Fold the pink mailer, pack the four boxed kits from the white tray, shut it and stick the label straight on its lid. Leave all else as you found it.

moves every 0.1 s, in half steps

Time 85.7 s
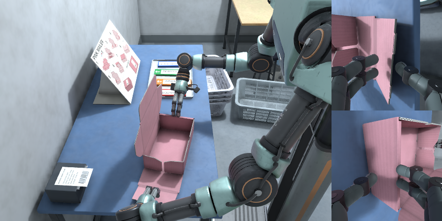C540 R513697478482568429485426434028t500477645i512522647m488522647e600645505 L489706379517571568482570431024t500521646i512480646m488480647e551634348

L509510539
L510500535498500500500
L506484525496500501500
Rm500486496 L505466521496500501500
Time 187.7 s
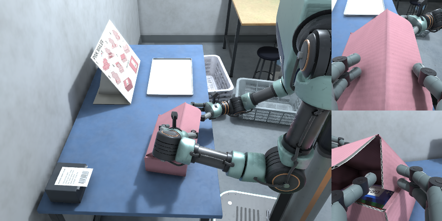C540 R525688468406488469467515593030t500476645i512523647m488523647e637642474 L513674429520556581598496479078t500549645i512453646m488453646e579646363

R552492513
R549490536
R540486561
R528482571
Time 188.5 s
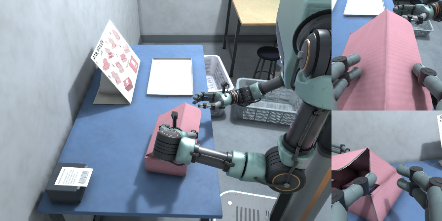C540 R536684482406488469467515593030t500476646i512523647m488523647e648638485 L513674429520556581598496479078t500549645i512453646m488453646e579646363

hold
hold
L502504500503498514500t500490500i500509500m500509500
L504510499506498527500t500487500i500513500m500512500
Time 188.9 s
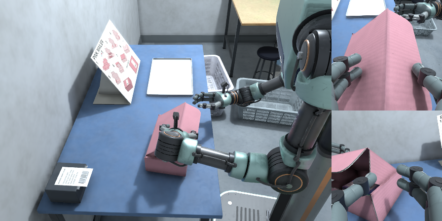C540 R536684482406488469467515593030t500476646i512523647m488523647e648638485 L513675429515556581598503479072t500545645i512457646m488456647e580646363

L506510499507498529500i500512500m500512500
L502508500504498528500t500488500i500512500m500499500
L500508500504500526500t500491499i500506499m500509499
L498508500506500525500t500481496i500512498m500518497
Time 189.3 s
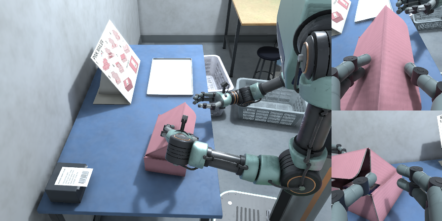C540 R536684481406488469467515593030t500476646i512523647m488523647e648638485 L513676429504555584595524480053t500535645i512469646m488460647e587646361

L496508499506500525500t500474492i500517495m500528494
L496506499505500523500t500477493m500525495
L498506500505500521500t500478493i500518496m500529493
R502498500 L498506500505500521500t500487497i500510499m500520496
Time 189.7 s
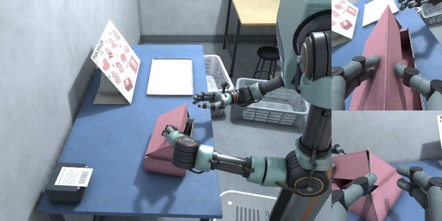C540 R536684482406488469467515593030t500476646i512523647m488523647e648638485 L512678429494551586589541481022t500518642i512484643m488474645e592646360

L498506498505500521500t500495500i500505501m500514498
L500506498503498522500t500501501i500499501m500507499
L498504500502498518500t500504502i500496502m500504500
L498502500503500512500t500505502i500495502m500501500
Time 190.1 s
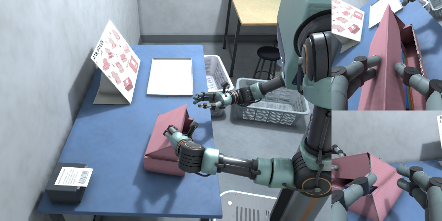C540 R536684482406488469467515593030t500476646i512523647m488523647e648638485 L511678429487547587582554483024t500521644i512483645m488476646e595645359

L496502501t500505501i500496501m500501500
L498502500500500502500t500504501i500496501m500500499
Li500496501
Lm500499500
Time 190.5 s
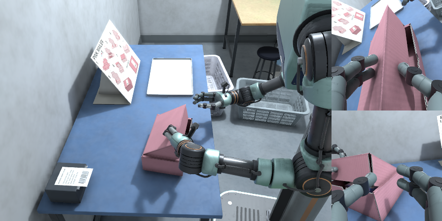C540 R536684482406488469467515593030t500476646i512523647m488523647e648638485 L511678429486547587581556483032t500526645i512479646m488475646e596645359

Lt500501501i500497501
hold
Lt500501500
hold
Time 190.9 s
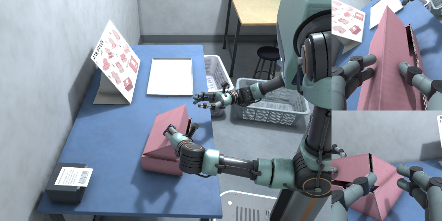C540 R536684482406488469467515593030t500476646i512523647m488523647e648638485 L511678429486547587581556483034t500527645i512477647m488474646e596645359

L496500501501500506500i500501500
L496502501503500512500i500500499m500499500
L498502500504500516500i500500499
L498502500503500514500i500499500
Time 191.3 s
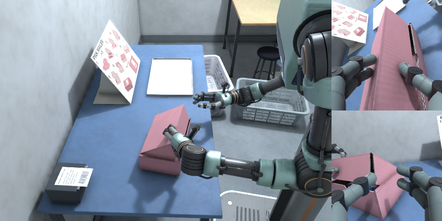C540 R536684482406488469467515593030t500476646i512523647m488523647e648638485 L510679429482544588576563484035t500527645i512477646m488472646e597645359

L500502502502500508500
hold
Lm500502499
hold
L500502500500500502500
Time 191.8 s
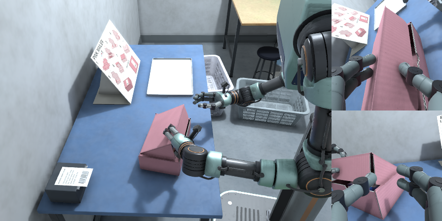C540 R536684482406488469467515593030t500476646i512523647m488523647e648638485 L510679429481543588575565484036t500527645i512476646m488472646e598645359

L502508500501500506500m500502500
L506514499503500512500t500500501
L506516499505500513500m500503500
L504516499505498511500
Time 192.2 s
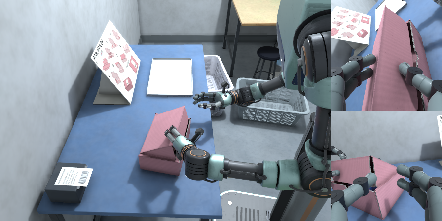C540 R536684482406488469467515593030t500476646i512523647m488523647e648638485 L511681429479540589570570486036t500527645i512476646m488472646e600645358

L502510500502498508500
hold
hold
R504480509508494500500 L500504500501506504500
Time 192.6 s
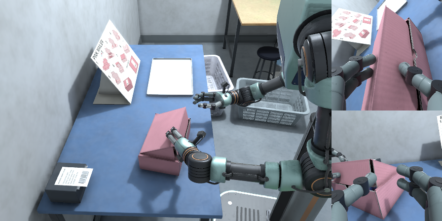C540 R536684482406488469467515593030t500476646i512523647m488523647e648638485 L512682429477538589567573487036t500527646i512476646m488472646e601644358

R509462514518486498500 L502508500502510510500
R509466496532476497500 L504512501503506512500m500504499
R507478476544466496500 L506512501502502508500t500500499
R504492464552462496500 L506512499498502492500
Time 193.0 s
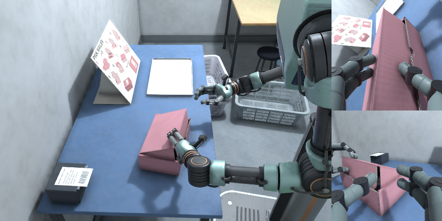C540 R538678480413499452452495587030t500476646i512523647m488523647e653634494 L513684429478536591562577485036t500527646i512476646m488473646e600644358

R502500465558462495500 L506510499493500477500
R501506475566466493500 L506508499491500469500
R501508494569472495500 L506506499492500467500
R499506513571476498500 L504504499492500465500
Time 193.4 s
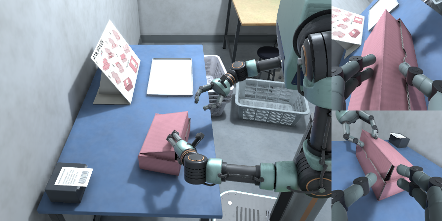C540 R539680475427529438432462562030t500476646i512523647m488523647e654633500 L514686428486544589576563481036t500527645i512476646m488473646e597645358

R494502528572482500500 L502504500490500465500m500504500
R487492544574488502500 L500504500490500465500
R484482555573494506500 L500504500492500465500m500504500
R480470564570500509500 L498504500492500465500
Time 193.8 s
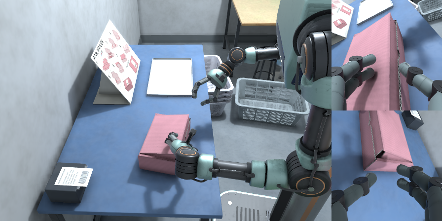C540 R536679484432558455428436527030t500476646i512523647m488523647e654631506 L514687428498551586589540478035t500527645i512476646m488474646e592646360

R477462569566504512500 L498504500491502467500
R475454569563506514500 L498504500491502467500
R476450565558506513500 L496506501492500467500m500502499
R485466540537504508500 L494506501492500467500
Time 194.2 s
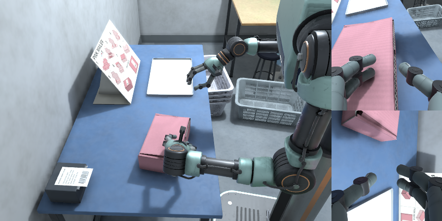C540 R531670499425565486435424496030t500476646i512523647m488523647e654630509 L514688429512555583596516476034t500527645i512476646m488475646e583646363

R495488513513502503500 L496504501491500469500
L498508500494500481500m500501500
L502514500m500500501
hold
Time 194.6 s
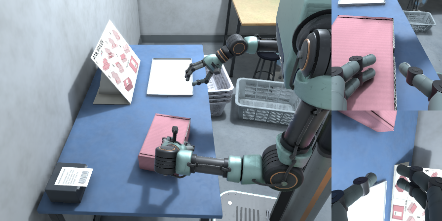C540 R530668501424565490436424492030t500476646i512523647m488523647e653630509 L513690429520556580597500475034t500527645i512476646m488475646e578646365

L502502500500500500500m500499500
hold
R502500500 Lm500498500
L501498496498500502500t500497501i500504500m500503501
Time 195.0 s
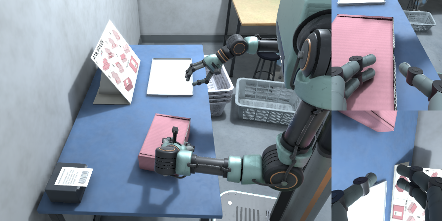C540 R530668501424564491436424492030t500476646i512523647m488523647e654630508 L513691429520556580597500475034t500527645i512476646m488475646e578646365

L497484478492496512500t500490501m500509501
L490470457484490522500i500505500
L488474437475486536500t500495500i500505500m500505500
L487486425470486548500i500501500m500501500
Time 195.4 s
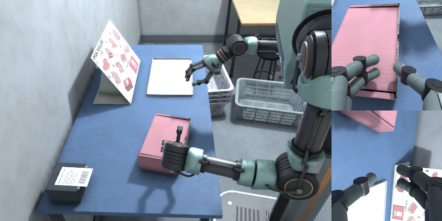C540 R530669501424565490436424492030t500476646i512523647m488523647e654630509 L510687418501570572597518482019t500518646i512482646m488482647e585646358

L485488417468486557500t500495498i500503499m500503499
L483482414465488563500t500499500i500502500m500502500
L485464417464494568500t500496498i500503499m500503499
L490446428466500569500t500493498i500505499m500505499
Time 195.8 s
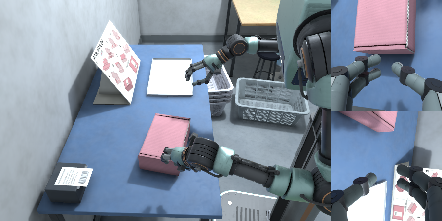C540 R530668501424564490436424492030t500476646i512523647m488523647e654630509 L506681400462577552580555478014t500515644i512484646m488485646e601641344

L495428440469504571500t500501501i500501501m500500501
L497420449472506566500m500499501
L500446471483504541500i500498501
L500482492
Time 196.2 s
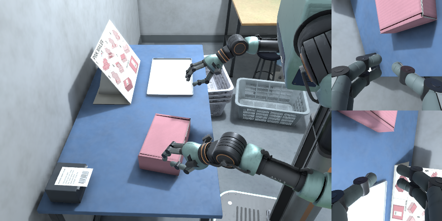C540 R530668501424564491436423492030t500476646i512523647m488523647e654630509 L505668391436565542554576465015t500516646i512484647m488485647e613632331

L498498500499500504500t500501500m500499500
hold
hold
hold
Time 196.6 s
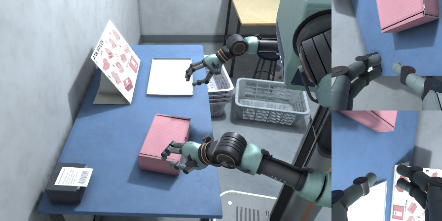C540 R530668501424564491436424492030t500476646i512523647m488523647e654630509 L504668391436564542553577464016t500517646i512484647m488484647e613632332

hold
hold
L502500500
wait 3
B500499497
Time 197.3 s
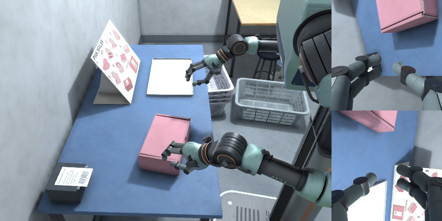C540 R530668501424564491436424492030t500476646i512523647m488523647e654630508 L505668391436564542553577465016t500517646i512484647m488484647e613631332

L500500500 B498497488
B497494475
B495492461
B493489450
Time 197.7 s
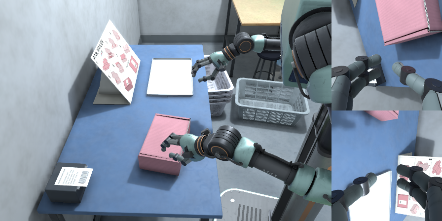C540 R539668510424565497435424498030t500476646i512523647m488523647e661630507 L504669403440564547550577460016t500517646i512484647m488484647e609632334

B492487441
B491485432
B490484427
B489484425
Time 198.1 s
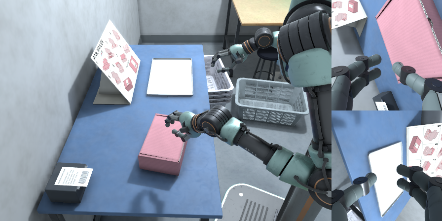C540 R564668529425565513436424511030t500476646i512523647m488523647e682630502 L508668432450564559541577451016t500517646i512484647m488484647e597632342

B490484425
B490484426
B491486433
B491487438
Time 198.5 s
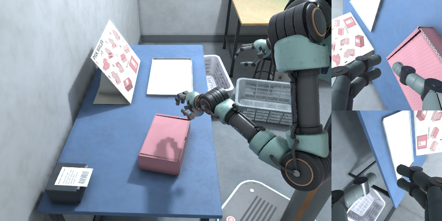C540 R594668543429564529440424525030t500476646i512523647m488523647e704630491 L518668460464564568529577443016t500517646i512484647m488484647e586632353

B493489448
B495491461
B497494473
B498497486
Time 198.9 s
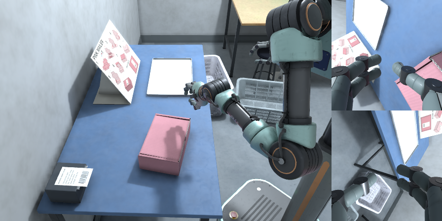C540 R611668547433564536444423531030t500476646i512523647m488523647e715630482 L526668473471564571523577440016t500517646i512484647m488484647e580632361

hold
hold
hold
hold
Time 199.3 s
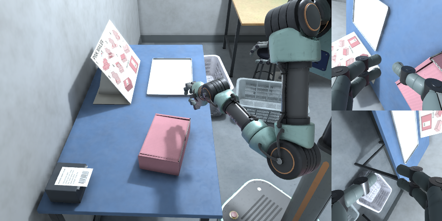C540 R610668547433564536443424531030t500476646i512523647m488523647e715630481 L526668472472564571523577440016t500517646i512484647m488484647e580632361

hold
L462508468491478498500
L421518434485454497500
L404518419485446499500
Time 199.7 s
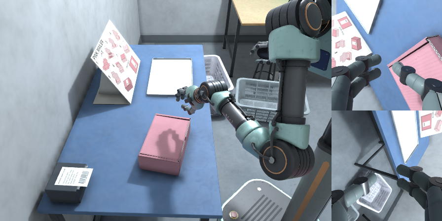C540 R611668547433564536443423531030t500476646i512523647m488523647e715630481 L515671463459569559537572441016t500517646i512484647m488484647e573629357

L403512417486446503500
L407506416490448509500
L408504412492448512500
L411504407496450517500
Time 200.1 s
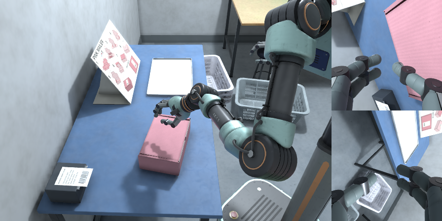C540 R610668547433564536443424531030t500476646i512523647m488523647e715630481 L494673445437569535553571454016t500517646i512484647m488484647e559620351

L414502409501454520500
L413504407503458524500
L411508405506460527500
L413516407509464531500
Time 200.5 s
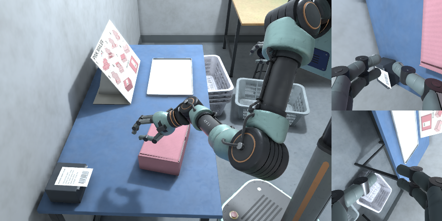C540 R610668547433564536443424531030t500476646i512523647m488523647e715630481 L474674424418556515551582472016t500517646i512484647m488484647e551612348

L415522406512470534500
L418534410516476535500
L421544413519482537500
L434552425518490533500
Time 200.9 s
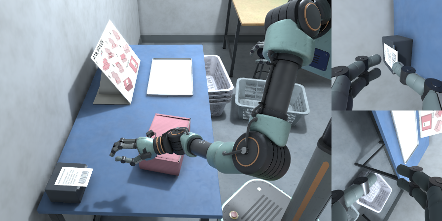C540 R610668547433565536443424531030t500476646i512523647m488523647e715630481 L456682405405531507531595490016t500517646i512484647m488484647e554617351

L447552438516498527500
L458548450515500521500
L477530470509500512500
L494510491
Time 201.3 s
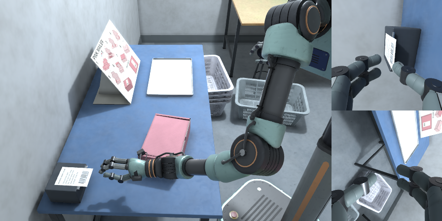C540 R610668547433565536443424531030t500476646i512523647m488523647e715630481 L449690397402519509519598498016t500517646i512484647m488484647e556626359

hold
hold
hold
hold
L502498502
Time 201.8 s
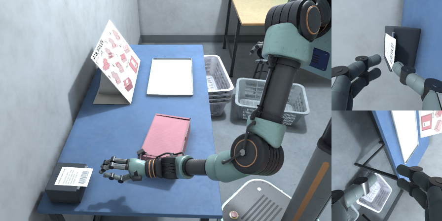C540 R610668547433564536443424531030t500476646i512523647m488523647e715630481 L449690397402519509519598498016t500517646i512484647m488484647e556626359

hold
hold
L498500500
L480514501
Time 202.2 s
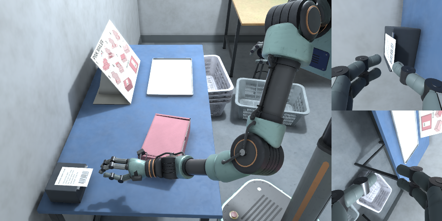C540 R610668547433564536443424531030t500476646i512523647m488523647e715630481 L448690397402519509519598498016t500517646i512484647m488484647e556626359

L459528501
L449528501
L449522501
L453510502
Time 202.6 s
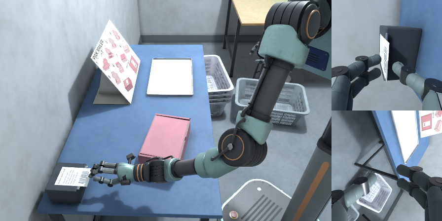C540 R610668547433565536443424531030t500476646i512523647m488523647e715630481 L437696397402519509519598498016t500517646i512484647m488484647e551631369

L458504503
L476500501
hold
hold
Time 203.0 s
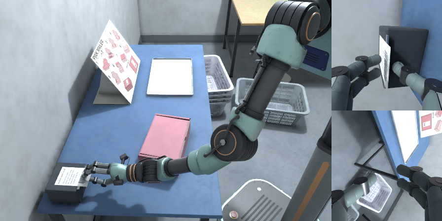C540 R610668547433565536443424531030t500476646i512523647m488523647e715630481 L433696398402519509519598498016t500517646i512484647m488484647e546632374

hold
hold
Lt500495500i500504500m500504500
Li500505500m500505500
Lt500495500i500505500m500505500
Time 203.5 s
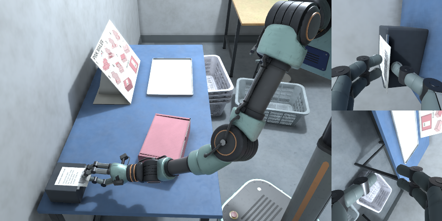C540 R610668547433565536443424531030t500476646i512523647m488523647e715630481 L433696398402519509519598498010t500514646i512486647m488486647e547632374

Lt500495500i500505500m500505500
Lt500495500i500505500m500505500
Lt500495500i500505500m500505500
Lt500495500i500506500m500505500
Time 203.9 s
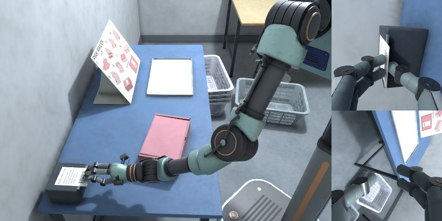C540 R610668547433565536443424531030t500476646i512523647m488523647e715630481 L433696398402519509519598498000t500508646i512492647m488492647e547632374

Lt500497499i500503499m500503499
Lt500497498
hold
hold
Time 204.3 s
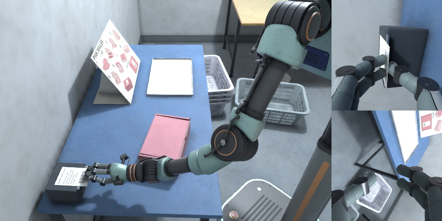C540 R610668547433565536443424531030t500476646i512523647m488523647e715630481 L433696398402519509519598498000t500508646i512493647m488493647e547632374

L506476499500498498500
L514452497
L522434497501500494500
L526424496500502490500
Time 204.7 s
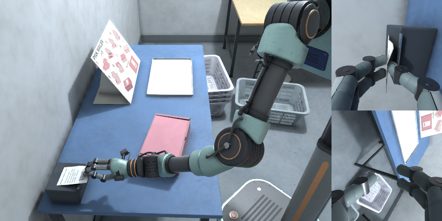C540 R610669547433565536443424531030t500476646i512523647m488523647e715630481 L435688397403521508521598498000t500508645i512493646m488493647e548627364

L526414498499502488500
L529412500499500486500
L548442522499502488500
L574478547499504494500
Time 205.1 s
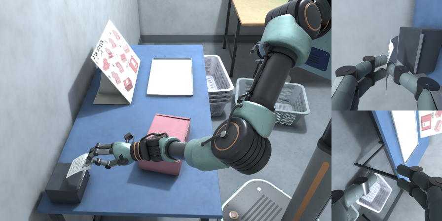C540 R610668547433564536443424531030t500476646i512523647m488523647e715630481 L443673399405531509531595497000t500508645i512493646m488493647e541605348

L587494558500504498500
L590494562500506500500
L589496558500506500500
L589498558502506500500
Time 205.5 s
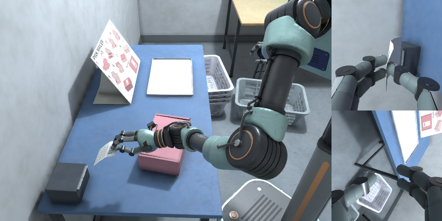C540 R610668547433565536443424531030t500476646i512523647m488523647e715630481 L462672412406532513532595495000t500508645i512493646m488493647e551611347

L589498560502506500500
L590496562500506500500
L590496562500508500500
L589498560500508498500
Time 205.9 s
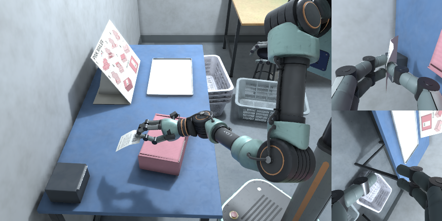C540 R610668547433565536443424531030t500476646i512523647m488523647e715630481 L481672425407533517532595494000t500508645i512493646m488493647e572623351

L591498559500506498500
L589498560500506500500
L590498562500508500500
L587500558500508498500
